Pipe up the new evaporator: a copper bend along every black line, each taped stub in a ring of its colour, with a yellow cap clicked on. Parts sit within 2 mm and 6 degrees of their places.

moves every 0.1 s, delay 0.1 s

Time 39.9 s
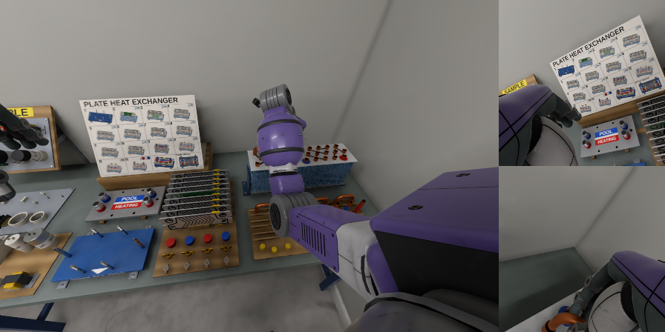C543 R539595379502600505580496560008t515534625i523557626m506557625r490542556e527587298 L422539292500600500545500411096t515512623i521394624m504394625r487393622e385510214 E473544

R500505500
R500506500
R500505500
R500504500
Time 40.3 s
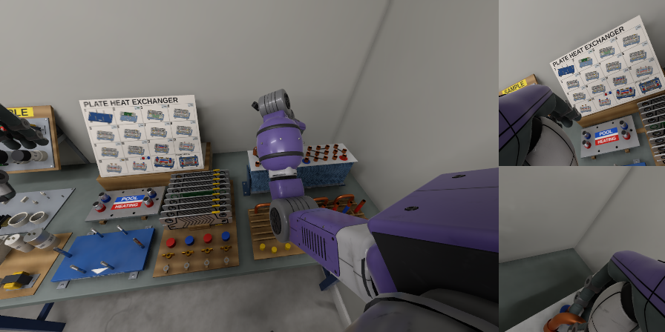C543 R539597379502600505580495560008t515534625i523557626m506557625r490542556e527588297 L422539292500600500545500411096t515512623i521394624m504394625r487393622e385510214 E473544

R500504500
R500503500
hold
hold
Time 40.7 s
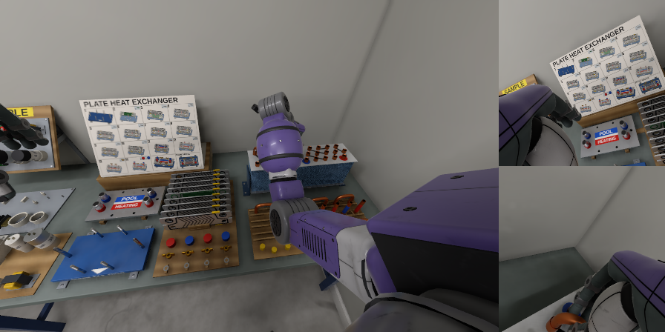C543 R539598379502600505580495560008t515534625i523557626m506557625r490542556e527588297 L422539292500600500545500411096t515512623i521394624m504394625r487393622e385510215 E473544

R500501500t500506499i500497499m500497499r500501500
Rt499500500i500499500m500499500r500501500
Rt500499500i500501500m500501500r500499500
Rt500499500i500502500m500502500r500499500
Rt500498500i500503500m500503500
Rt500497500i500503500m500503500
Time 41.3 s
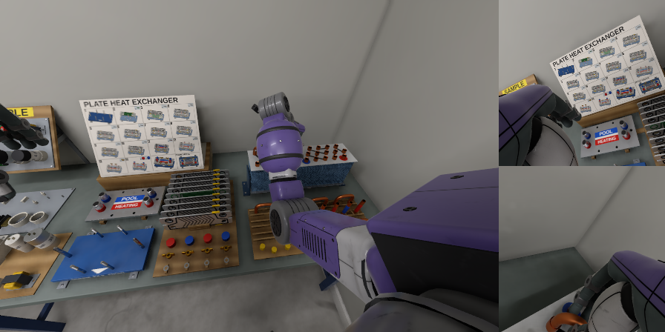C543 R539598379502600505580495560012t515532625i524559626m506559626r490542556e527588296 L422539292500600500545500411096t515512623i521394624m504394625r487393622e385510214 E473544

Rt500493500i500508500m500508500r500499504
Rt500496500r500499505
Rm500504500r500500507
Rr500499506
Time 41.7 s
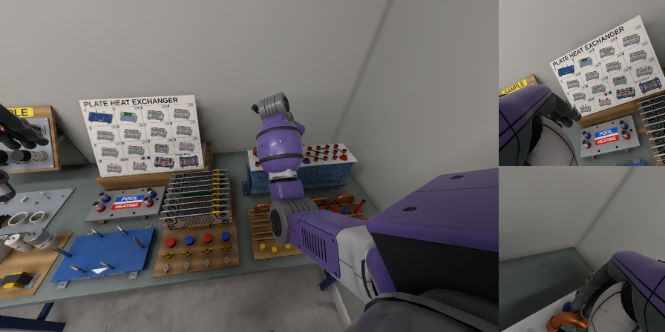C543 R539598379502600505580495560025t515527625i524566626m506567626r490541560e527588296 L422539292500600500545500411096t515512623i521394624m504394625r487393622e385510215 E473544

hold
Ri500500499r500499503
hold
hold
hold
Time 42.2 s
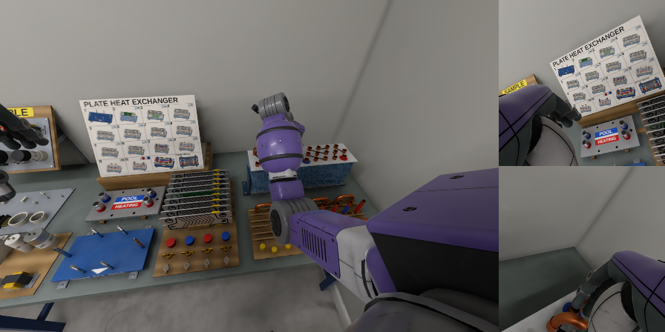C543 R539598379502600505580495560025t515527625i524567625m506567626r490540566e527588296 L422539292500600500545500411096t515512623i521394624m504394625r487393622e385510214 E473544

hold
R502497495500499500500
R504492485500498500500
R506491475500493500500
R508494469499487500500
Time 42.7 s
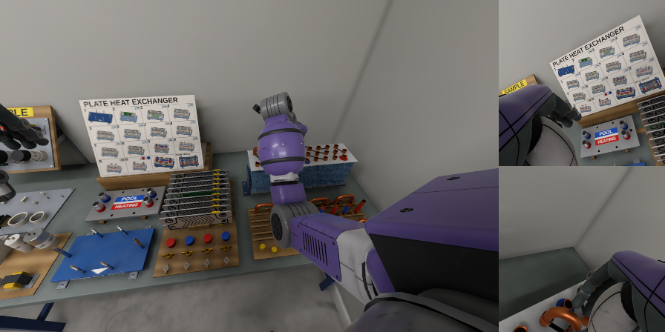C544 R540596373502600506577495563025t515527625i524567625m506567626r490540566e529591293 L422539292500600500545500411096t515512623i521394624m504394625r487393622e385510214 E473544

R510500466499482500500
R510504468499481500500
R510508471498481500500
R509512474498481500500
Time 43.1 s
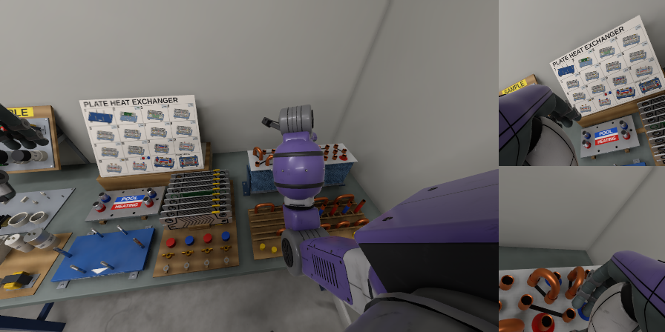C543 R544597360501600504557496582025t515527625i524567625m506567626r490540566e535599281 L422539292500600500545500411096t515512623i521394624m504394625r487393622e385510215 E473544

R508516477498482500500e528514473
R508519480499482500500e541512473
R508523484499481500500e548508473
R507526486498481500500e550504472
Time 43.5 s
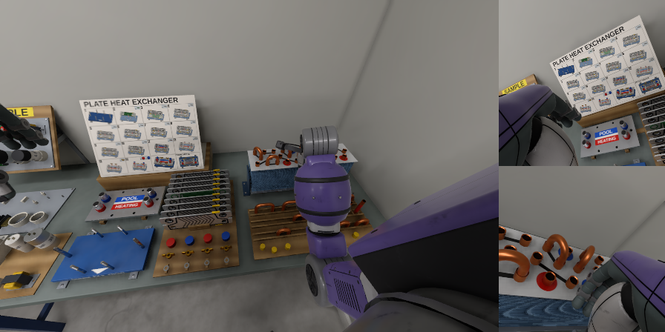C543 R548605350500600503531497595025t515527625i524567625m506567626r490540566e552605269 L422539292500600500545500411096t515512623i521394624m504394625r487393622e385510214 E473544

R506526487499482500500e543500472
R506528488499482500500
R506531489499481500500
R506533490499481500500
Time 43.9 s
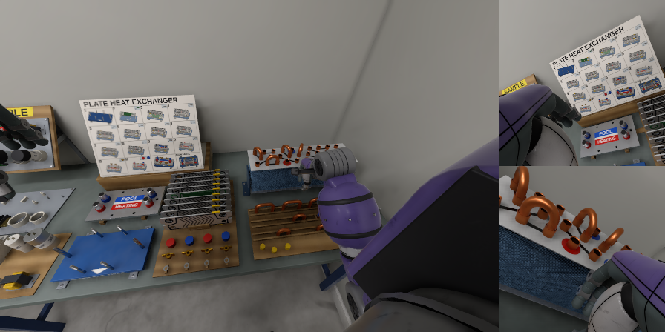C543 R550618345501600501503499600025t515527625i524567625m506567626r490540566e567604257 L422539292500600500545500411096t515512623i521394624m504394625r487393622e385510214 E473544

R505532492499485500500
R503528495499492500500
R501519498500497500500
hold
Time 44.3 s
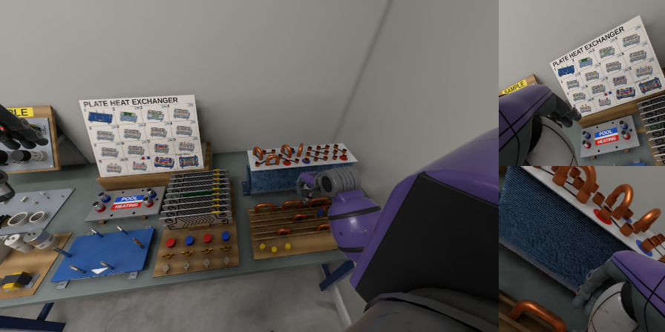C543 R551629343501600500488500599025t515527625i524567625m506567626r490540566e571604250 L422539292500600500545500411096t515512623i521394624m504394625r487393622e385510214 E473544

R500502500
hold
hold
R500517500499500501500t500507499i500496500m500494499
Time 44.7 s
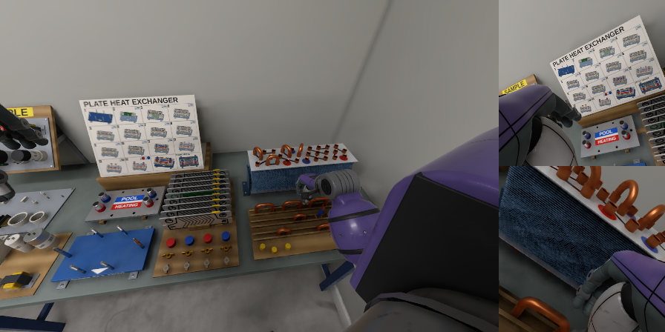C543 R552630343501600500488500599025t515527625i524567625m506567626r490540566e571604249 L422539292500600500545500411096t515512623i521394624m504394625r487393622e385510214 E473544

R500531500
R500526499t500506500m500495500
R500513499500500500500t500504500i500496500m500496500
R500504500t500504500i500496500m500496500
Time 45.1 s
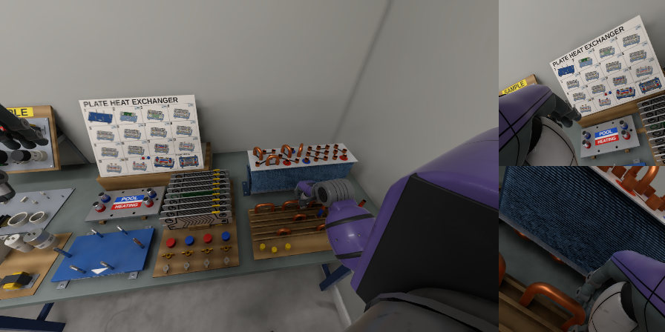C543 R552640342500600499488501599012t515534625i524563625m506560625r490540566e570604247 L422539292500600500545500411096t515512623i521394624m504394625r487393622e385510214 E473544

Rt500505500i500496500m500495500
Rt500505500i500496500m500495500
Rt500499500i500496500m500501500
Ri500495500m500501499
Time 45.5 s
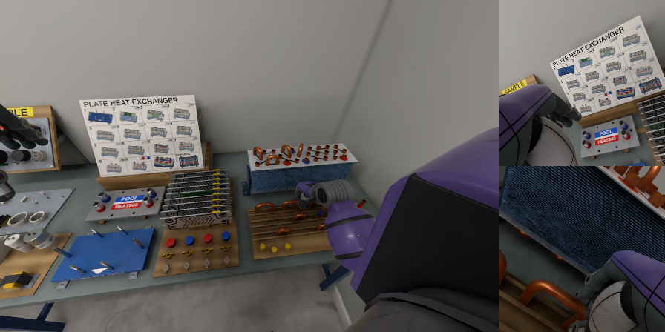C543 R552640342500600499488501599006t515536625i524558625m506557626r490540566e570604247 L422539292500600500545500411096t515512623i521394624m504394625r487393622e385510214 E473544

Rt500506498i499499499m500497498
Rt501513496i499499499m500494498r500501498
Rt501512497r500500497
Rt501512497i499496499m500494498r500500497
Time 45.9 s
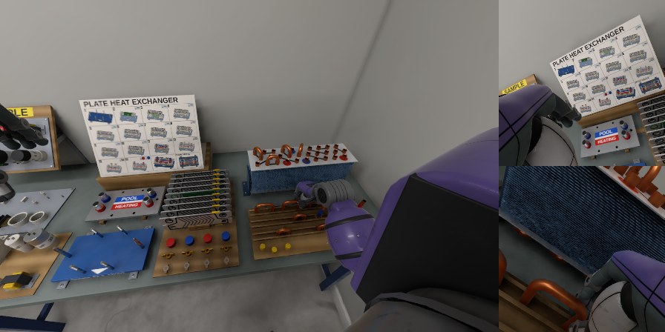C543 R552640342500600499488501599004t515538624i524558625m506557625r490540564e570604247 L422539292500600500545500411096t515512623i521394624m504394625r487393622e385510214 E473544

Rt501510497m499493497r500500497
Ri499495498r500500497
Rr500500497
hold
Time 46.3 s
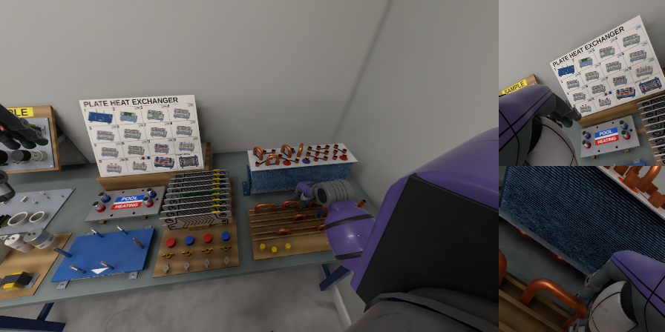C543 R552640342500600499488501599004t515538624i524558625m506556625r490540561e570604247 L422539292500600500545500411096t515512623i521394624m504394625r487393622e385510214 E473544

Rm500494498r500501497
hold
Rr500498499
Rr500498500
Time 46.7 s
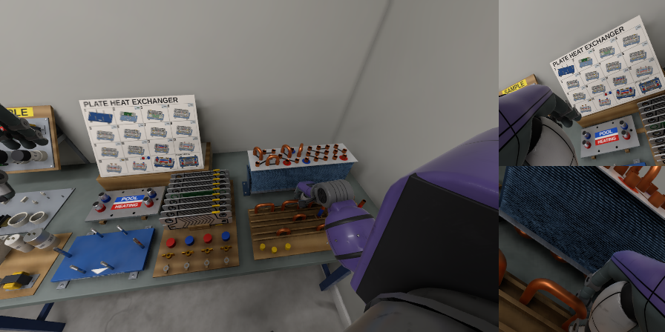C543 R552640342500600499488501599004t515538624i524558625m506556626r490539558e570604247 L422539292500600500545500411096t515512623i521394624m504394625r487393622e385510214 E473544

Rr500498500
Rr500499500
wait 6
R500487500500501500500
R499471501500502500500
R499457501500506501500
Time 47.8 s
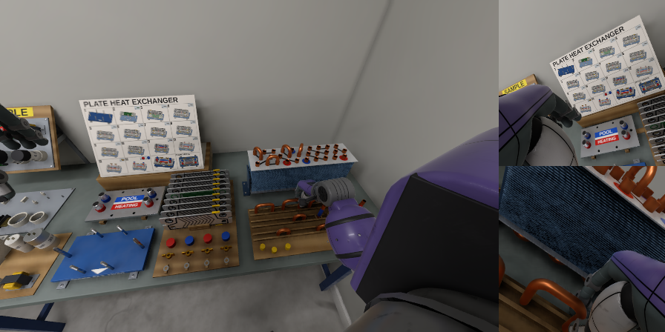C543 R551634343500600499489501599003t516538624i524558625m506556625r490538558e570604249 L422539292500600500545500411096t515512623i521394624m504394625r487393622e385510214 E473544

R500449500500510501500
R500445500501513501500
R500444501501514501500
R500444502501515501500
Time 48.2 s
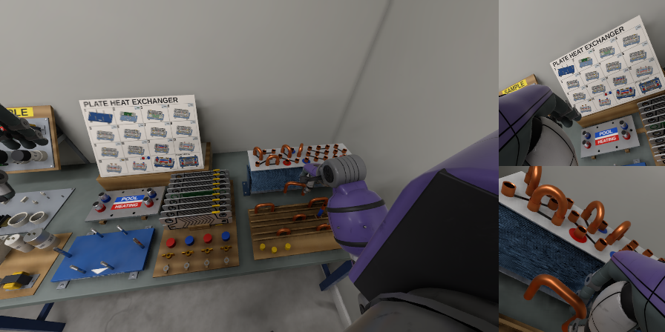C543 R551611343498600501507499600003t516538624i524558625m506555625r490538558e567604258 L422539292500600500545500411096t515512623i521394624m504394625r487393622e385510215 E473544

R499447506501515501500
R496457520501514501500
R494466536501514501500
R492482546500513501500
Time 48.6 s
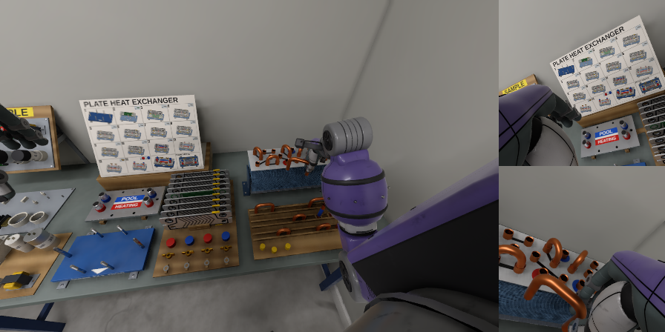C543 R550592351497600503529498596003t516538624i524558625m506555625r490538558e562599279 L422539292500600500545500411096t515512623i521394624m504394625r487393622e385510215 E473544

R491496547501511501500
R493506535501507500500
R495509521
R498507509
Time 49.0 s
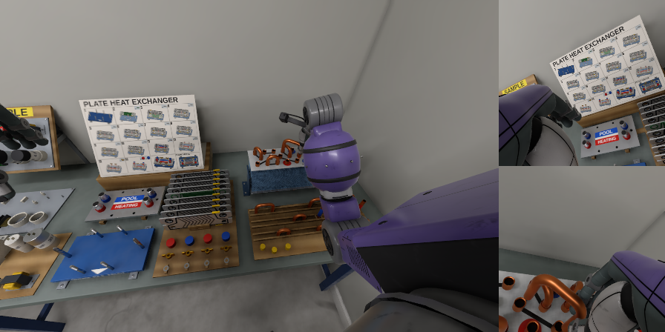C544 R547592366497600504539498592003t516538624i524558625m506555625r490538558e557595289 L422539292500600500545500411096t515512623i521394624m504394625r487393622e385510214 E473544

R499503503
hold
hold
R500499499500496500500
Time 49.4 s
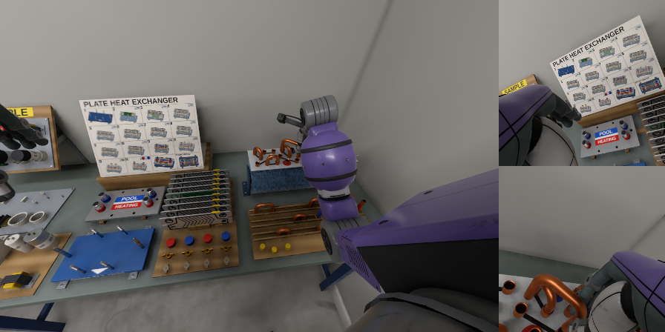C543 R547593367497600504539497592003t516538624i524558625m506555625r490538558e557595289 L422539292500600500545500411096t515512623i521394624m504394625r487393622e385510214 E473544

R501497499500491499500
R501500500499490498500
R500504500499491498500
R500504500499494499500
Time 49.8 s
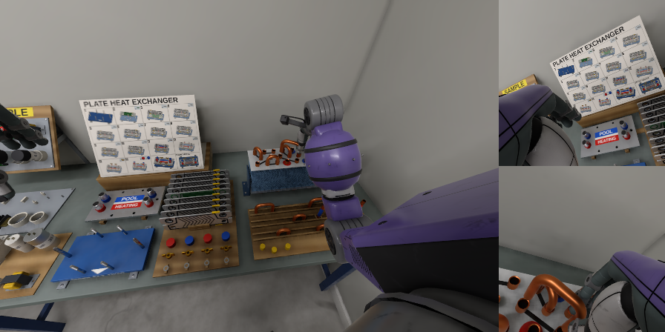C543 R547593367499600503527498596003t516538624i524558625m506555625r490538558e559595289 L422539292500600500545500411096t515512623i521394624m504394625r487393622e385510214 E473544

hold
hold
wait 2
R500502500
R500504500
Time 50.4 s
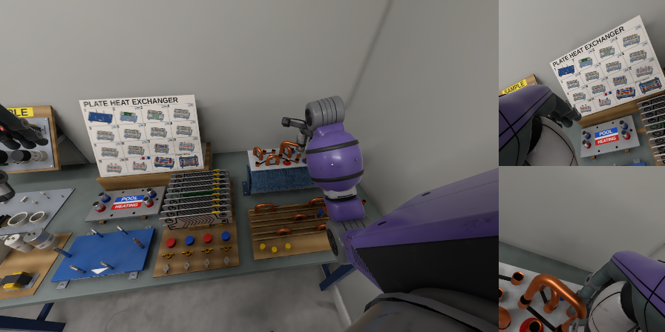C543 R547594367499600502525498597003t516538624i524558625m506555625r490538558e560595289 L422539292500600500545500411096t515512623i521394624m504394625r487393622e385510214 E473544

R500505500
R500505500
R500505500
R500505500
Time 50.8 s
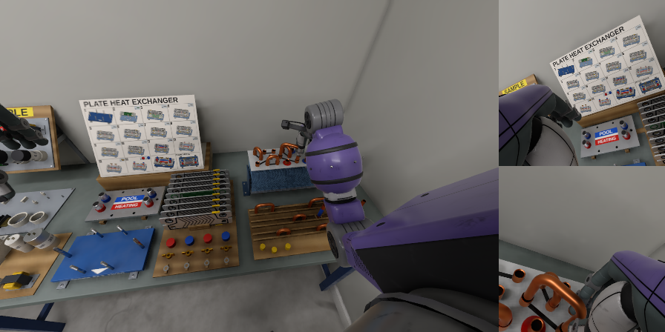C543 R547596367499600502525498597003t516538624i524558625m506555625r490538558e560595287 L422539292500600500545500411096t515512623i521394624m504394625r487393622e385510214 E473544

R500505500
R500504500
R499503500
R499502500
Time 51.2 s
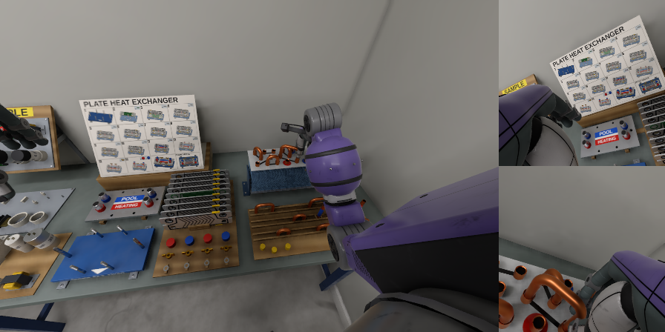C543 R547598367499600502525498597003t516538624i524558625m506555625r490538558e560596286 L422539292500600500545500411096t515512623i521394624m504394625r487393622e385510214 E473544

hold
hold
Rt500507498i499496499m500496499
Rt500502499i500499499m500499499
Rt500499500i500501500m500501500
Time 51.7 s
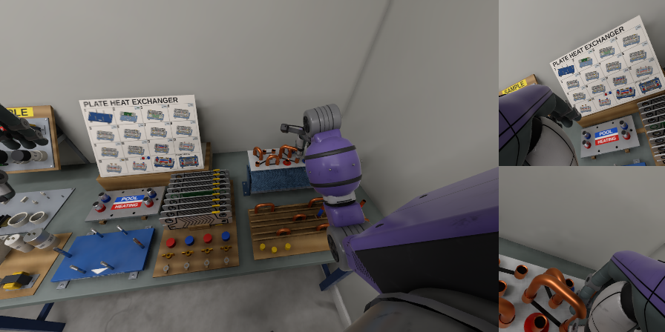C543 R547598367499600502525498597004t516538625i524559625m506556626r490538558e560596286 L422539292500600500545500411096t515512623i521394624m504394625r487393622e385510214 E473544

Rt500499500i500501500
Rt500499500i500502500m500502500
R500500500t500498500i500503500m500503500
Rt500493500i500506500m500507500r500500501
Rt499490500i500509500m500511500r500501504
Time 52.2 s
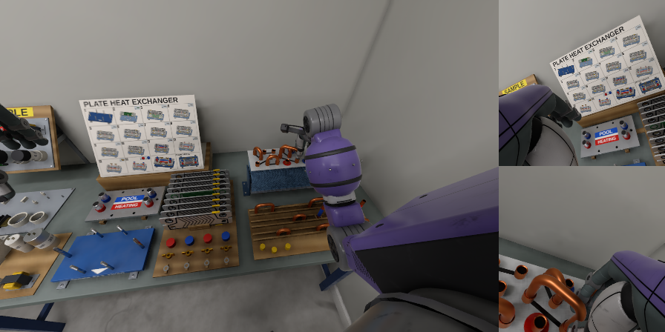C543 R547598367499600502525498597012t516534625i524563625m506560625r490538558e560596286 L422539292500600500545500411096t515512623i521394624m504394625r487393622e385510214 E473544

Ri500506500m500508500r500501505
Ri500502500r500501505
Rr500501504
hold
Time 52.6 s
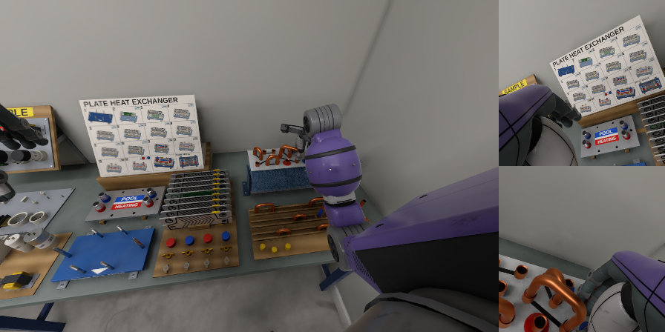C543 R547598367499600502525498597027t515526625i524568625m506568625r490539564e560596286 L422539292500600500545500411096t515512623i521394624m504394625r487393622e385510214 E473544

hold
hold
R500498500
R500489500
R501478498500499500500
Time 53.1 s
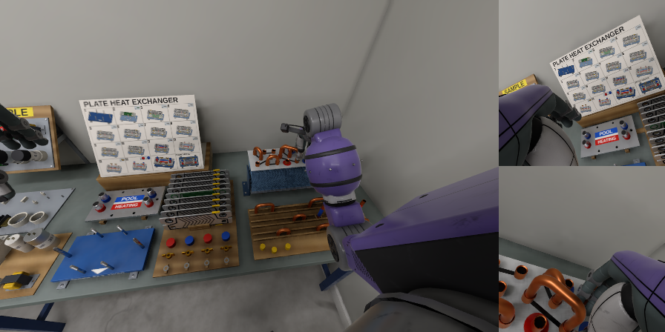C543 R547596367499600502525498597027t515526625i524568625m506568625r490540566e560596287 L422539292500600500545500411096t515512623i521394624m504394625r487393622e385510214 E473544

R501475488499496499500
R502480477499494499500
R503500469499492500500
R502523465499492500500
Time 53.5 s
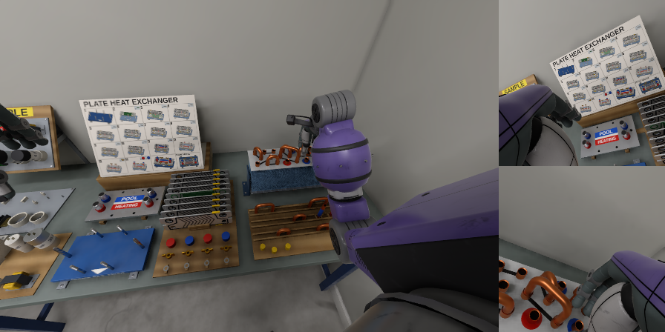C543 R548590358499600502516498599027t515526625i524568625m506568625r490540566e563596286 L422539292500600500545500411096t515512623i521394624m504394625r487393622e385510214 E473544

R502534465499491500500
R502536466499491500500
R502537467499491500500
R502538468499491499500
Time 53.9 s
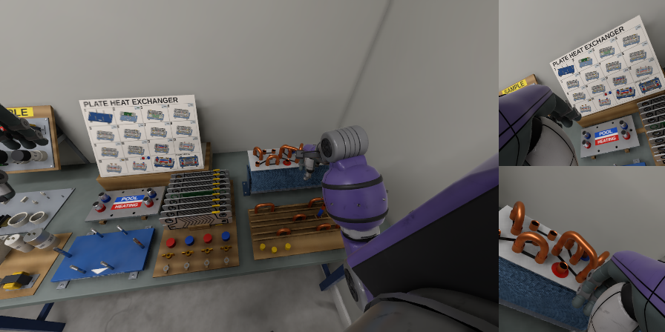C543 R548605343499600501503500600027t515526625i524568625m506568625r490540566e567603264 L422539292500600500545500411096t515512623i521394624m504394625r487393622e385510214 E473544

R502540470499491499500
R502541474499492500500
R501542482499493500500e513495460
R500541489500494500500e518492471
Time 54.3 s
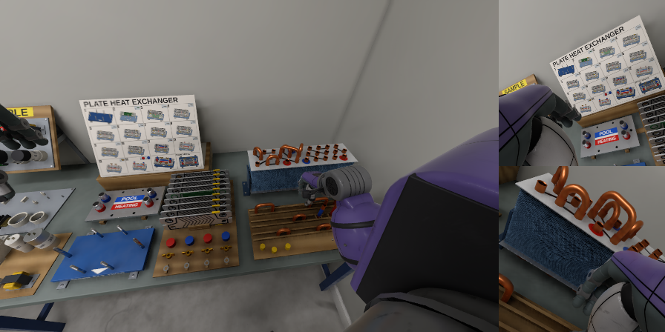C543 R549623332500600499491501600027t515526625i524568625m506568625r490540566e571603243 L422539292500600500545500411096t515512623i521394624m504394625r487393622e385510215 E473544

R501534494500496500500e512494482
R501523498
R500511500
hold
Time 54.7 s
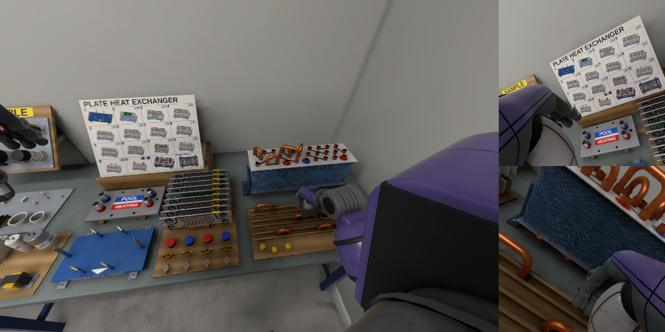C543 R549633331500600499487501599027t515526625i524568625m506568625r490540566e574602238 L422539292500600500545500411096t515512623i521394624m504394625r487393622e385510214 E473544

hold
hold
R499512500t500506500i500496500m501495500
R499522501500501500500
R499518501t500506500i500496500m500495500e499500497
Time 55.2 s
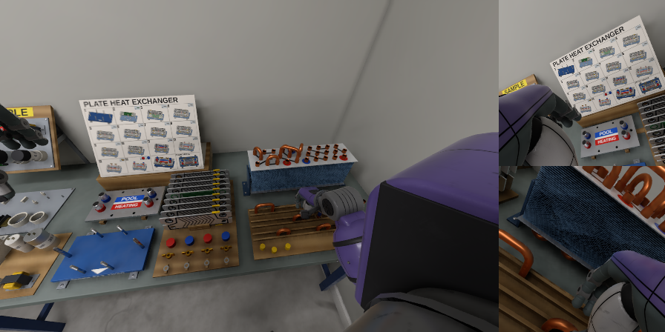C543 R549637331500600499487501599022t515529625i524566625m506565626r490540566e573602237 L422539292500600500545500411096t515512623i521394624m504394625r487393622e385510214 E473544

R500507501t500505500i500496500m500494500e505498500
Rt500505500i500496500m500494500e505498500
Rt500505500i500495500m500494500
Rt500500499i500495500m500499499
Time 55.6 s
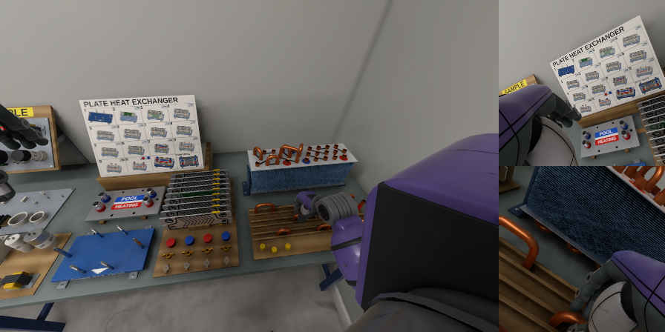C543 R549640331500600499488501599011t515534625i524561625m507559626r490540566e574602237 L422539292500600500545500411096t515512623i521394624m504394625r487393622e385510214 E473544

Rt500500499i500495500
Rt500505499i499500500m500497499
Rt501510498i499499499m500495499r500500499
R500498500t501515496i499497498m499493498r500500497
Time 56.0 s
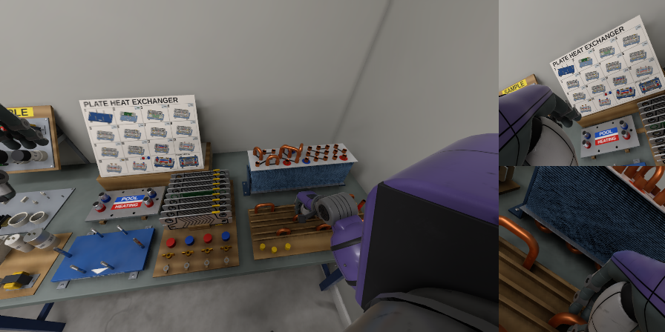C543 R549640331500600499488501599010t515534625i524558626m507558626r490540565e574602237 L422539292500600500545500411096t515512623i521394624m504394625r487393622e385510214 E473544

R501487502500499500500i499495498m499493497
R502474505500496500500r500500497
R506464512500490500500r500500497
R509460518500484500500
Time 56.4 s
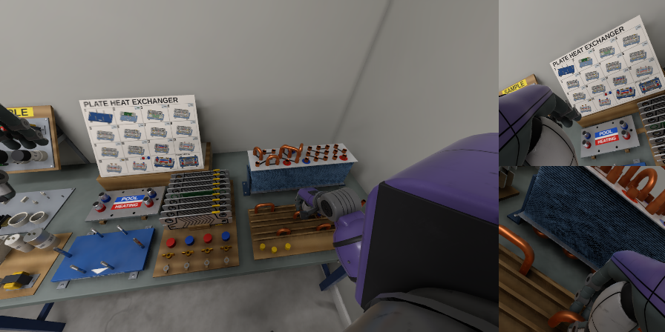C543 R550632332500600499483501599008t515536625i523559625m506558626r490540562e579600242 L422539292500600500545500411096t515512623i521394624m504394625r487393622e385510215 E473544

R511462520500481501500r500501497
R511465520500481501500
R511466520500481500500t500512496r500501497
R510467520500481500500
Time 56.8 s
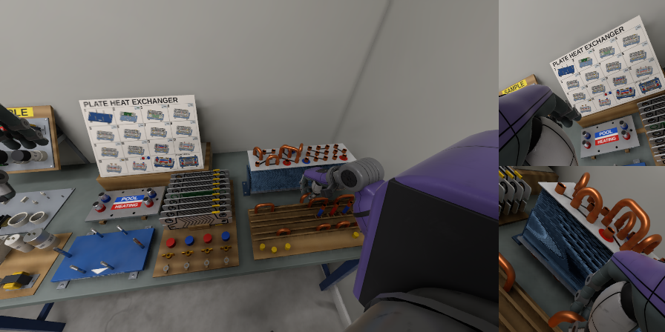C543 R554616341500600500457500590008t515536625i523559625m506558626r490541559e592592257 L422539292500600500545500411096t515512623i521394624m504394625r487393622e385510214 E473544

R510468520500480501500
R510469520501480501500m500492496r500501499
R511469521501481500500
R511470523500481500500
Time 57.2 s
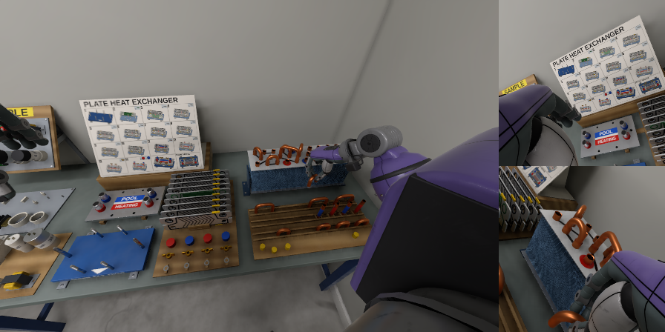C543 R559602350500600500433500574008t515536625i523559625m507558626r490542557e600581271 L422539292500600500545500411096t515512623i521394624m504394625r487393622e385510214 E473544

R510474527500481501500
R510479532500481501500
R511486538500482500500e493472542
R511495540501483500500
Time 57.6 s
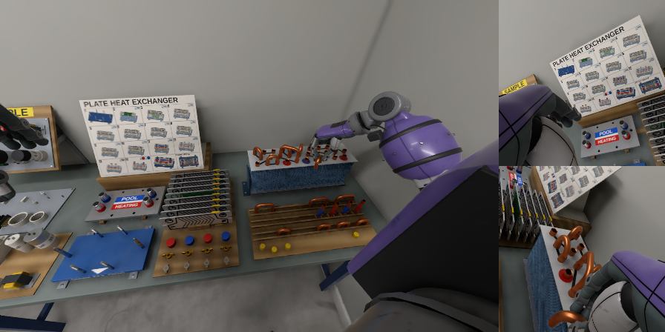C543 R564592363499600500414499551008t515536625i523559625m507558626r490542556e600568289 L422539292500600500545500411096t515512623i521394624m504394625r487393622e385510215 E473544

R508504531501489500500
R505508520501495500500
R502507509
hold
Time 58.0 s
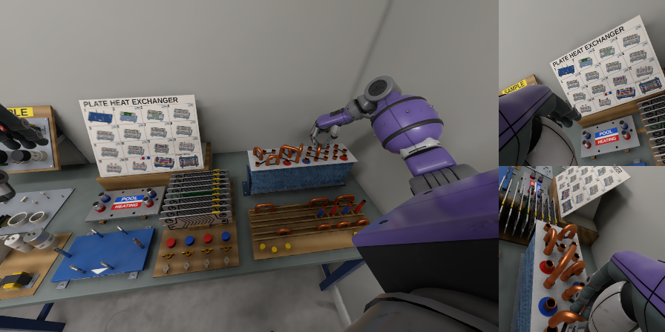C544 R567593374499600500408499539008t515536625i523559625m507558626r490542556e595564297 L422539292500600500545500411096t515512623i521394624m504394625r487393622e385510214 E473544

R500500501
hold
hold
hold
R501501499501497502500
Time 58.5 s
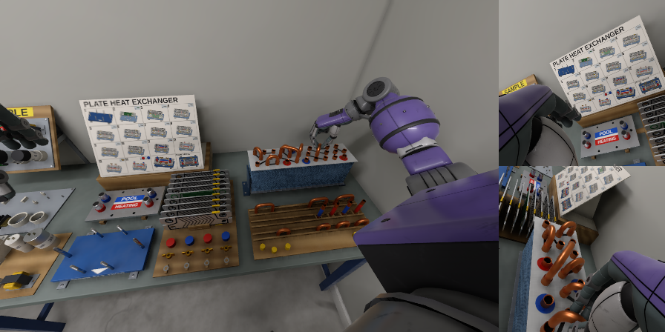C543 R567594375499600501408499539008t515536625i523559625m507558626r490542556e595564298 L422539292500600500545500411096t515512623i521394624m504394625r487393622e385510214 E473544

R503502499502494504500
R503503500502496503500
R501502500
R500503500t500511497m499492496r500501499
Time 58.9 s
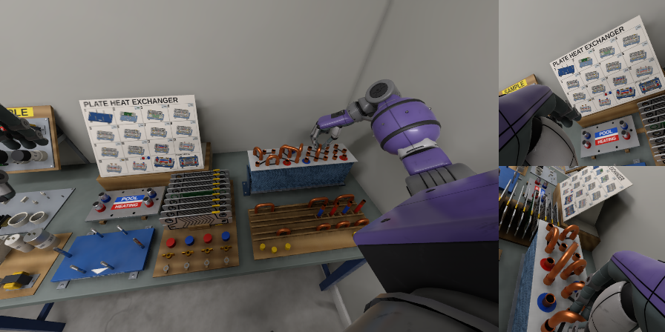C543 R567595374495600503406494534008t515536625i523559625m507558626r490542556e595565297 L422539292500600500545500411096t515512623i521394624m504394625r487393622e385510214 E473544

R499504500
R500505500
R500505500
R500505500
